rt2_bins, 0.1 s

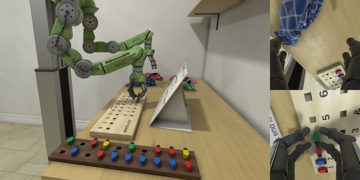R 428 -154 70, 0 0 -100, -95 32 0, 17, tips 19 -17 146, 18 16 146, -18 16 146, -18 -17 146. L 520 312 188, 0 0 -100, 73 -68 0, 126, tips 18 74 147, 18 -74 147, -18 -74 147, -18 74 147. Base. Camera 406 -1120 379, 1 96 -27, 100 0 1

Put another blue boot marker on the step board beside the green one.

0 125 110 130 128 128 99 220 128 128 128 128 128 128 128 128 128 128 128 128 128 128 128 128 128 128 0 128 128 128 128 128 128 128 128 128 128 128 128 128 128 128
